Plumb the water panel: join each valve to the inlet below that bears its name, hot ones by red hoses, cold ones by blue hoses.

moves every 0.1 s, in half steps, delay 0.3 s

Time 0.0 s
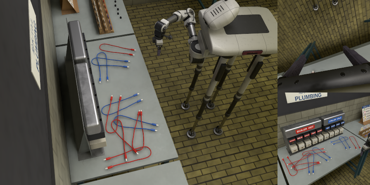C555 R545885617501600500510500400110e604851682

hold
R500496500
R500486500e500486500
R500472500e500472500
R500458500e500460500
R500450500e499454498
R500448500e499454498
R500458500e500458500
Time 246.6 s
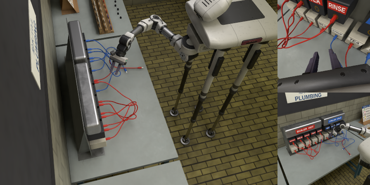C555 R470861539475577441407499538030e539843643

R565536575501430497500
R562540574501430497500
R560542575501430497500
R558540574501428497500e505510503
R555540570504428499500e503472508
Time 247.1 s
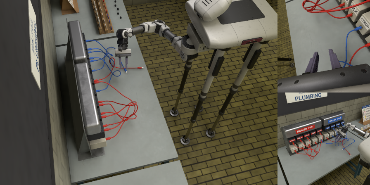C555 R486869558514577438403499477030e546855647

R550540568504430499500e501442510
R546538563504430499500e496426506
R540536558502430499500e492422501
R536536551502430499500e487420494
R530536545502430499500e480422485
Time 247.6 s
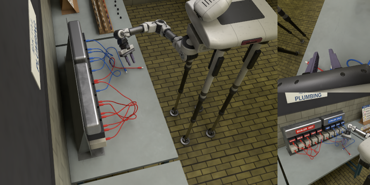C555 R500880576547577458434499425030e547848649

R523538537502432499500e473422475
R518542528500438500500e468428468
R511548522500448500500e471446470
R507548515500460500500e476480478
R503544509500476500500e484506489
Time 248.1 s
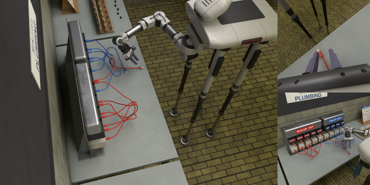C555 R508891588563577496494500400030e542828645

R501534504500488500500
R501518502
R499506498501498502500
hold
hold
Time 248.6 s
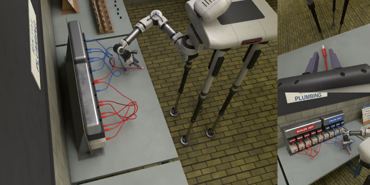C555 R509900590563577509515500401030e538827641

hold
R508516504499502498500
R515532508
R515540508499502498500
R510538505
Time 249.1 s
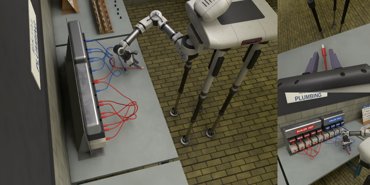C555 R509900590562578510515500401030e538828642

R505532503
R503524501
hold
R500504500
hold
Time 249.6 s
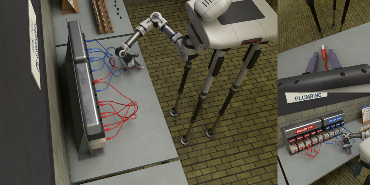C555 R512910592563577509514500401030e539833643

hold
R500502500500500500470
hold
hold
hold
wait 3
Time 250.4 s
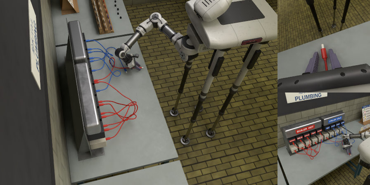C555 R512910592563577509514500401014e538833643

hold
R501488497
R501462496
R499436492502508499500
R494422483502520499500
R492424475499534498500
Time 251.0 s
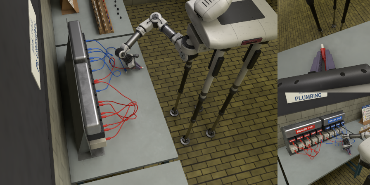C555 R512909591563577509514500401012e539831643

R489432468497546499500e519466506
R485442461499556498500e521468508
R479448450499564498500e521474508
R474454439497566499500e521476508
R471456432498568501500
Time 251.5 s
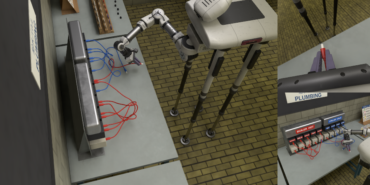C555 R510890586564577492487500401012e543822644

R467458425498568501500
R463462420498568501500
R459464414498568501500e511470496
R455464409498568501500e508478497
R453466408498568501500e503488497
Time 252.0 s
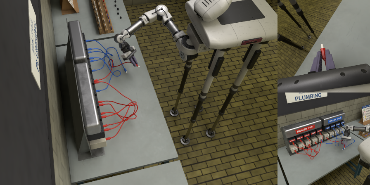C555 R502878567546576454429500429012e547816645

R452468406496568501500e498492494
R450472405496568501500e491494490
R449472403499568503500e480492485
R450474405499568503500e474480473
R448474407497566503500e471456457
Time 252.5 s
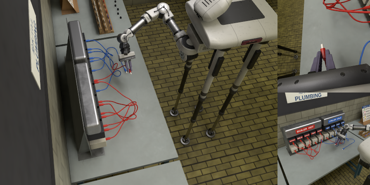C555 R492870545516575436403501476012e547812643

R450478413497564503500e472430440
R453480421499562503500e474410422
R458482430499558503500e476412413
R463482439499554503500e471446423
R465482444499552503500e462478435
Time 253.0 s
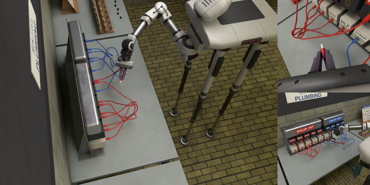C555 R479864522478575438406501534012e540799631

R462486447499556503500e449500435
R456486449499564503500e436518428
R457490453499564503500e429536426
R460494461499560503500e433544425
R460502469499548503500e440548433
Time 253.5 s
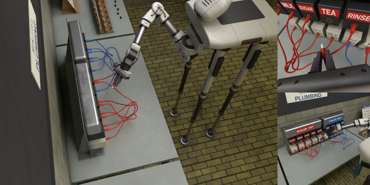C555 R469860508450574456434500575012e529794613

R458512476500536500500e449552441
R460520482500522500500e457558459
R464520487500510500500e467558477
R476512491e480542490
R489506497e492518494
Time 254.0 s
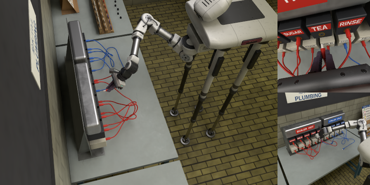C555 R457861498435574481473500596012e514806597

Re497506499
hold
hold
R494500500500502500500
R486500496500504500500
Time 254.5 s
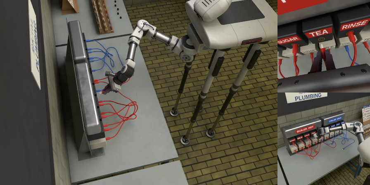C555 R454863497435574482473500596012e512812596

R481500494
R482500496
R484500497
R487502498
R486502496
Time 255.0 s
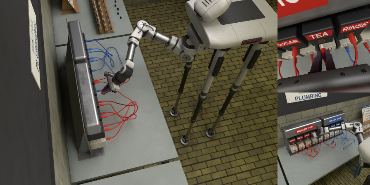C555 R450863496435574483475500597012e511813594

R484500495
R486500496
R489500497
R491500497499500503500
hold
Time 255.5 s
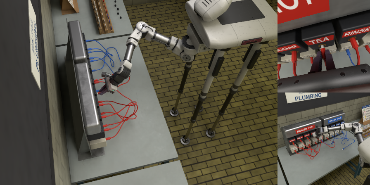C555 R448863496435574483475500597012e510813592

R493500498
R491500497
R486500496
R482500496
R479500494
R475500494
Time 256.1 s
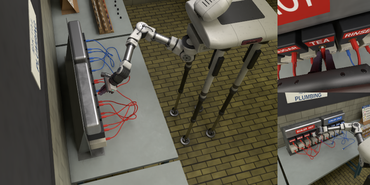C555 R447863495435574484475500597012e510814592

R472500492
R468500492
R464502493
R463502491
R463502491
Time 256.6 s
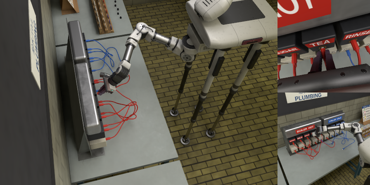C555 R446863495437576484476500597012e510814591

R457502491
R495508497500500500500
hold
hold
hold
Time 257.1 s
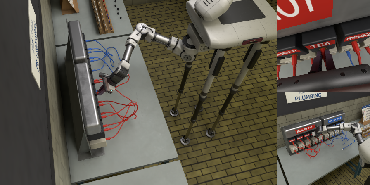C555 R446863495437576484475499597012e510814590

hold
hold
hold
R497508499
R502508499
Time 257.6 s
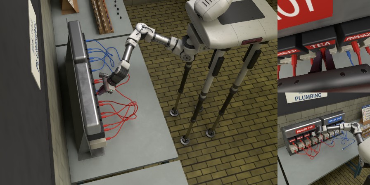C555 R446863495437576484475499597012e509814591

hold
hold
R500500500500500500500
hold
hold
hold
R500500500500500500518
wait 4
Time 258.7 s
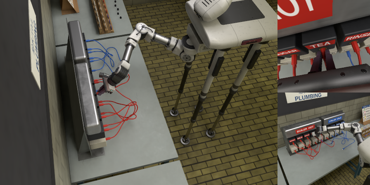C555 R446863495436575484475500597012e510814591

hold
R502500499
R519492506499500498500
R539482517
R555476532499488498500
R559478546502476499500
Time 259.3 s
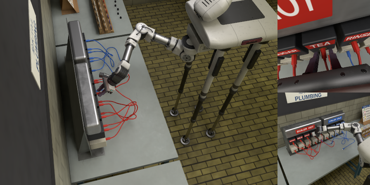C555 R446863495436576484475500597030e510814592

R554488556502466499500
R547498560501462497500
R541506567499460498500
R536510572500458500500
R534516577500458500500
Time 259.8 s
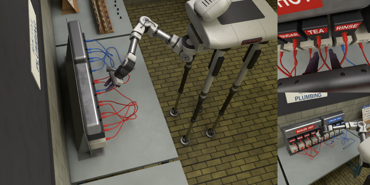C555 R461859507442576471455500589030e518812612

R531520582501460497500
R529524587501460497500
R528528592502460499500
R528530596502460499500
R528532596502460499500
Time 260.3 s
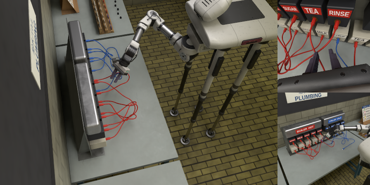C555 R469862525455577454429500570030e534823637

R526534597502458499500
R523534596502458499500e556578534
R522534592502460499500
R521536590501460497500
R518538587502458499500
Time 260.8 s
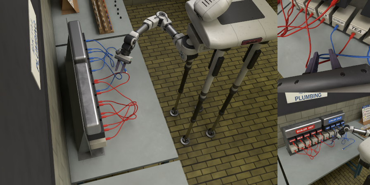C555 R476870550474577441408500540030e552842652

R516536581502458499500
R516536573502460499500
R513536565502460499500
R511538558502460499500
R508538550502460499500
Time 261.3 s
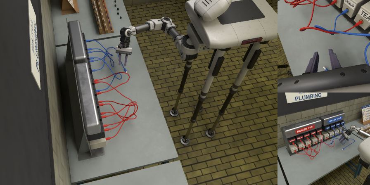C555 R480878572497577436400500505030e559854654

R507538540502460499500
R506538532502460499500
R502546520502468499500
R499556511502480499500
R499554504502490499500
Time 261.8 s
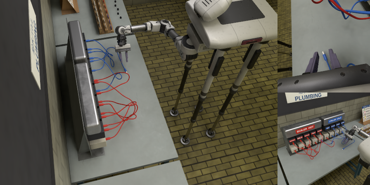C555 R483888585519577439405500470030e555857652

R501542502
R500524500
hold
hold
R500500500
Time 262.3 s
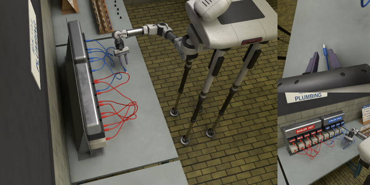C555 R483900587527577443410500457030e553862649

hold
R503514495
R506530485498498501500
R507540483
R506538485
R504532492
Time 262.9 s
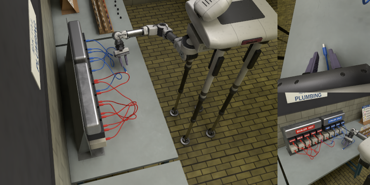C555 R483902586527577443410500457030e553864649

R501526497
R500516500
hold
hold
R500504500500500500470
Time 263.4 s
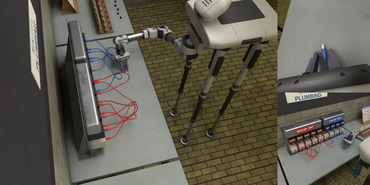C555 R484910584527577442410500457030e554867648

hold
hold
hold
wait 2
R497494499
R497470499
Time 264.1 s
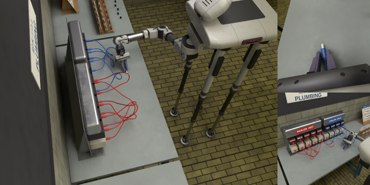C555 R485910584528577442410500457013e554867648

R499438498
R500412500
R499404498499504498500
R494412494499514498500
R489426487497526499500
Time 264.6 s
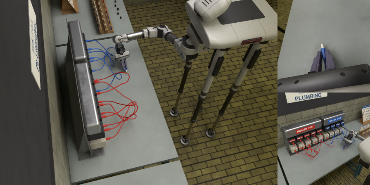C555 R484899584527577442410500457012e553862649

R484440482498540501500
R475446477498550501500
R467448469498558501500
R458446461498564501500
R451446455496566501500
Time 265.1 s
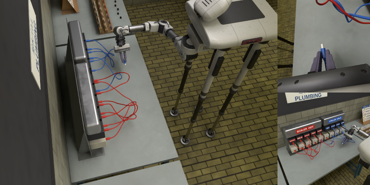C555 R482882581515577437403500478012e556855652

R448448450497566503500
R443454447499566503500e490434501
R440458446499564503500e475420489
R439460449499564503500
R438464451497566503500
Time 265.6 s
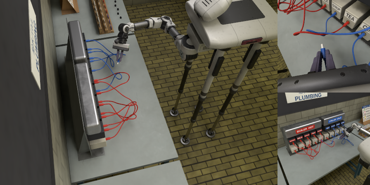C555 R468868569474576440408500539012e556843654

R436468454497566503500
R440478459498564501500
R444488466500560500500
R447498473501552502500
R451510480499540503500
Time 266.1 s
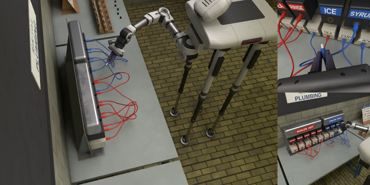C555 R453860556445575463444501583012e546820645

R455518485499528503500
R463518489500516500500
R474514492
R489508497
hold
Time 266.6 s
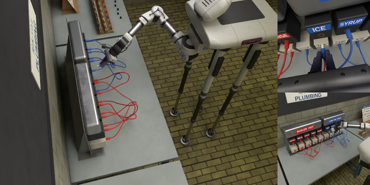C555 R442862551436574481472500596012e534814633

R500500500
hold
hold
R490500495500502500500
R480502490500504500500
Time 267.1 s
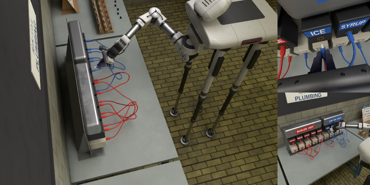C555 R439863550436574482473500596012e532814632

R475502489
R481500494
R487500498
R489502497
R485502494
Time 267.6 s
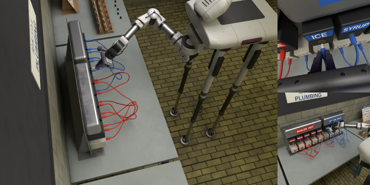C555 R435863549436575483475500597012e529815629

R482502496
R485502494
R486502496
hold
hold
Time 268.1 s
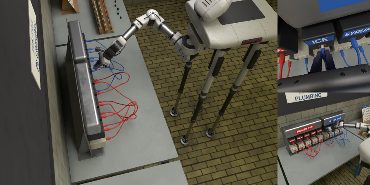C555 R433863548436575484475500597012e528815628

hold
R488502496
R484502495
R479502494
R474502492
R470502491
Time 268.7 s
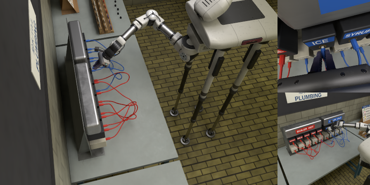C555 R432863548437576484475500597012e527816627

R467502490
R463502491
R459504490
R456504489
R456504487
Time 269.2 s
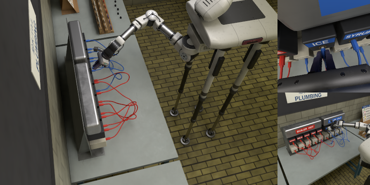C555 R432863548438577484475500597012e526816626

R454504488
R493508498500500500500
hold
R497508499
hold
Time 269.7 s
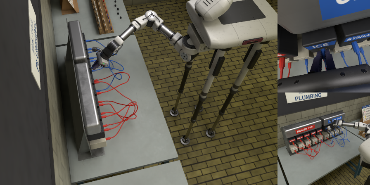C555 R430863547439578485475500597013e525816625

hold
hold
R499508498
R504508499
R504508501
hold
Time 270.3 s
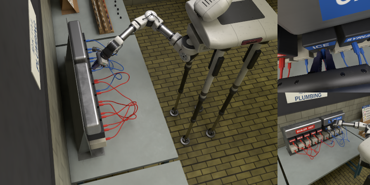C555 R430863547439577484475500597012e525815625

hold
R500500500500500500500
hold
hold
hold
R500500500500500500518
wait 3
